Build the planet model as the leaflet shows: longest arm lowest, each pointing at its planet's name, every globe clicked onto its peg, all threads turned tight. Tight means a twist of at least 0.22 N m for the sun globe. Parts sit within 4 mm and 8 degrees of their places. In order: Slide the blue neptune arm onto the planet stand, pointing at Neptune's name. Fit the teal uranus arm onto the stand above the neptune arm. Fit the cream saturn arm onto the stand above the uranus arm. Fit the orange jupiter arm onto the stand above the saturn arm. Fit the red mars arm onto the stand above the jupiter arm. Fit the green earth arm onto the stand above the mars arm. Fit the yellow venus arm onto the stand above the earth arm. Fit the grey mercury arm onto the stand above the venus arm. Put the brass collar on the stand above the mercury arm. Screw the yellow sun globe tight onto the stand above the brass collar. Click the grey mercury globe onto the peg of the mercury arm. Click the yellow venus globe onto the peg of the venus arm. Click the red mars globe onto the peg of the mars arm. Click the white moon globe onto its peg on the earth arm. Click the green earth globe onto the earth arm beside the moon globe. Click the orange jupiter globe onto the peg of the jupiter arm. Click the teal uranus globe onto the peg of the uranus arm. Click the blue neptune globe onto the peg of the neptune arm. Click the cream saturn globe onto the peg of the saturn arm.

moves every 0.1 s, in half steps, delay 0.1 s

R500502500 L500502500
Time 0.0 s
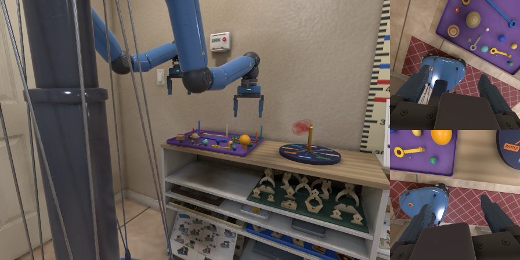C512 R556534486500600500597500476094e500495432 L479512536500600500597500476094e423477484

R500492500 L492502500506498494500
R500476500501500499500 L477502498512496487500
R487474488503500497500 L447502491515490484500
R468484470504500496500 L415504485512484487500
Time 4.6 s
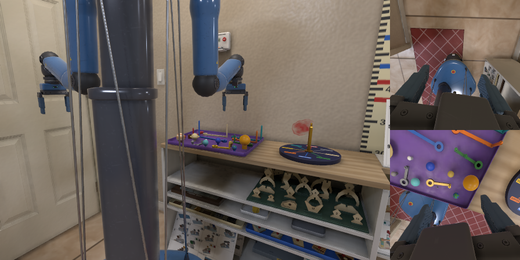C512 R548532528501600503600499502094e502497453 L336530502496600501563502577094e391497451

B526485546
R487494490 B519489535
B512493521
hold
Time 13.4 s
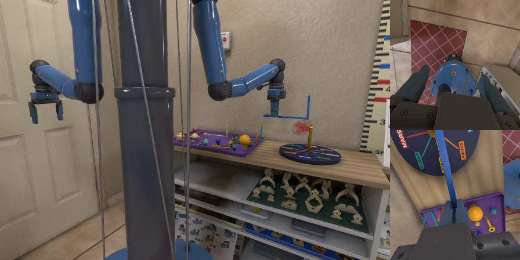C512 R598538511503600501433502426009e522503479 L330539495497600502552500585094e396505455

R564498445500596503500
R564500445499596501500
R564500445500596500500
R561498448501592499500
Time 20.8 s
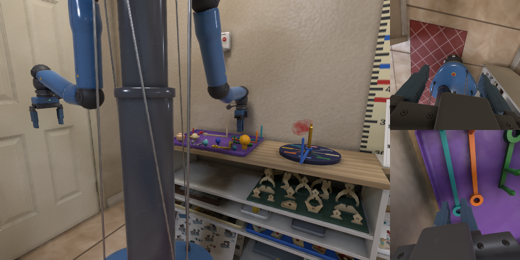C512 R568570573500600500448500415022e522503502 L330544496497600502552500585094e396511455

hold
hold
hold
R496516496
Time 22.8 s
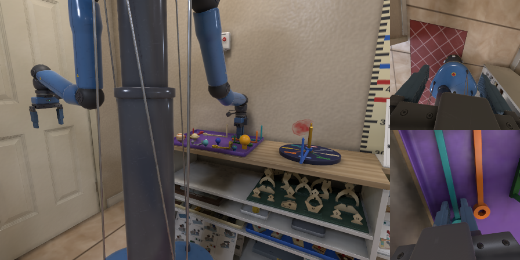C512 R567581572500600500448500415022e523502503 L331544495497600502552500585094e396510455

hold
hold
hold
hold
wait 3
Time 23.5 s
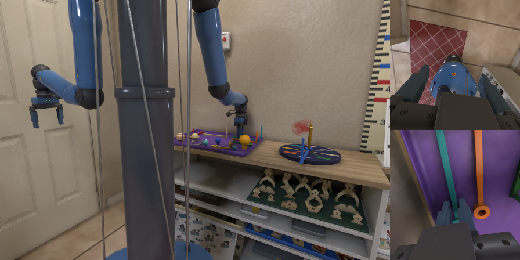C512 R567581572500600500448500414010e523502503 L331544495497600502552500585094e396510455

hold
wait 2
R499482496
R499462496
R501432490500496500500
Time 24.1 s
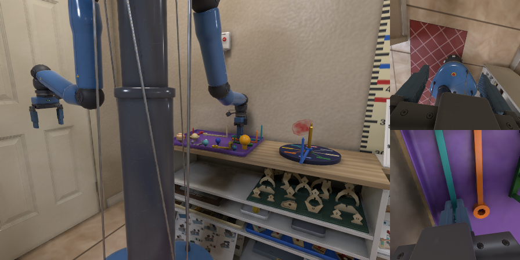C512 R567578572500600500448500414009e522503502 L331544495497600502552500585094e396510455

R505406477500488500500
R515396456500472500500
R523398436500456500500
R534406422500444497500
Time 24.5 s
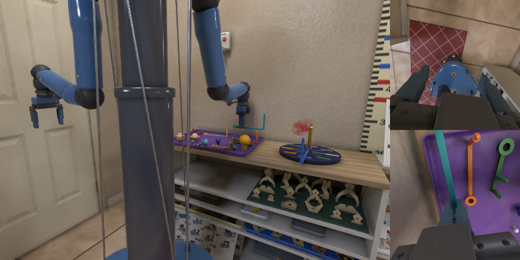C512 R570558566500600501462501408009e521505495 L331544495497600502552500585094e396510455

R546418411503434494500
R556436404503424491500
R564454398500418489500
R573476398496414490500
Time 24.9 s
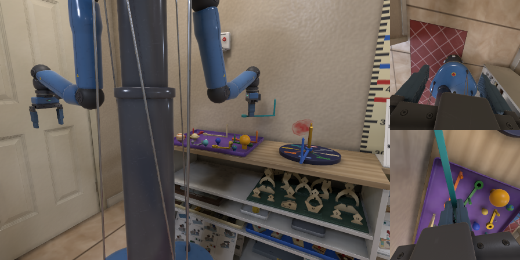C512 R579542549503600505506504400009e520507489 L331544495497600502552500585094e396510455

R580492402493412493500
R584500406493412496500
R587502412491414497500
R595502416490412502500
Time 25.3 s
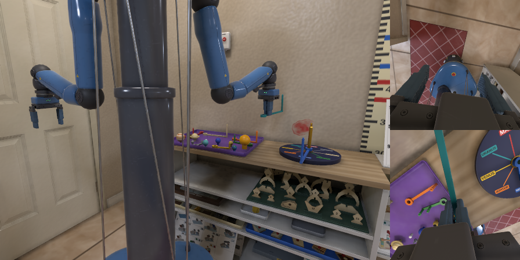C512 R599539526505600504572500431009e528506484 L331544495497600502552500585094e396510455

R602502420490410504500
R603500427494414503500
R601500436497420503500
R575498453499440501500
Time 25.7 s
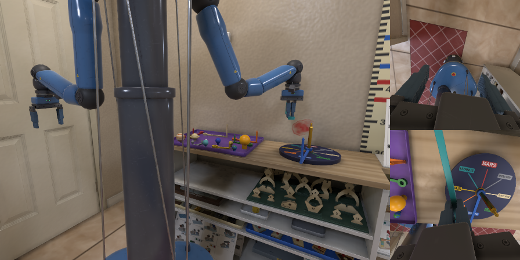C512 R621539510500600501599500489009e546499483 L331544495497600502552500585094e396510455

R543498472499464499500
R522498485500482497500
R511498491500490497500
R503500494
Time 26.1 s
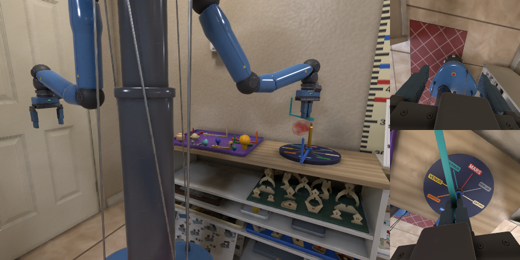C512 R631539505500600500599500514009e551496483 L331544495497600502552500585094e396510455

R500500494500498500500
R499500496
hold
hold
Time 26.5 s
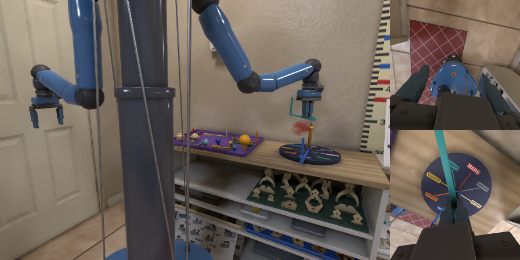C512 R631539505500600500599500516009e551496483 L331544495497600502552500585094e396510455

R496506499
R496514499
R496522499
R497528497
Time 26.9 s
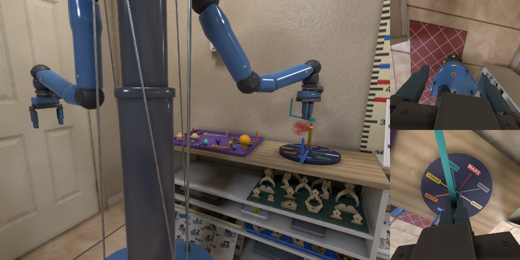C512 R631541505500600500599500516009e551496483 L331544495497600502552500585094e396510455

R497534497
R497534497
R497532497
R497532497
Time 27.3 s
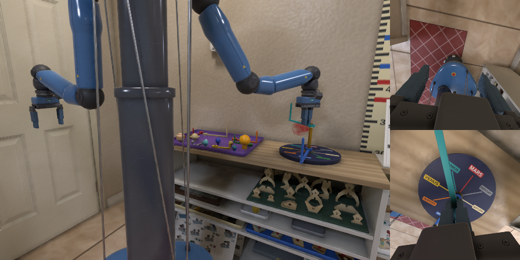C512 R631548505500600500599500516009e550496483 L331544495497600502552500585094e396510455

R497552497
R497574497
R496574496
R494560497
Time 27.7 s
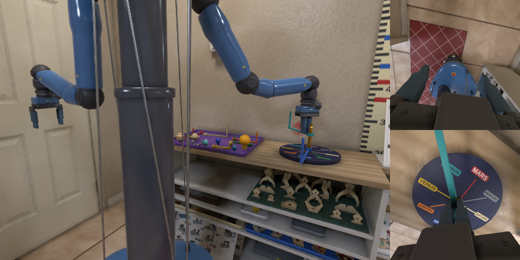C512 R631562505499600500599501516009e550496483 L331544495497600502552500585094e396510455

R494544497
R494528497
R494518497
R494512497
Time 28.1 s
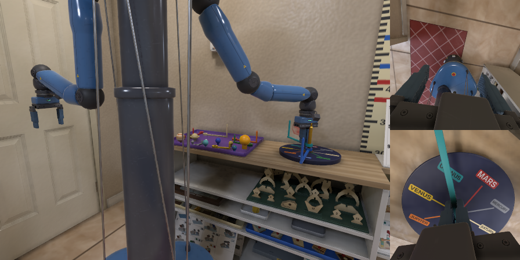C512 R631571505500600500599500516009e551496483 L331544495497600502552500585094e396510455

R494506497
hold
R494500497
hold
R494500497501500501513
hold
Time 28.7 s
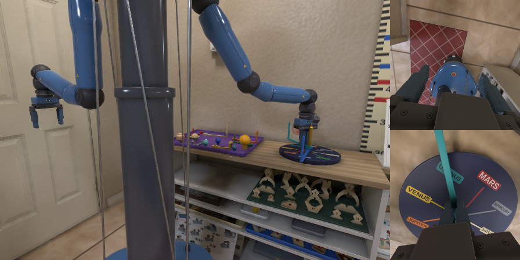C512 R631573505500600500599500516009e552495483 L331544495497600502552500585094e396510455

hold
hold
hold
hold
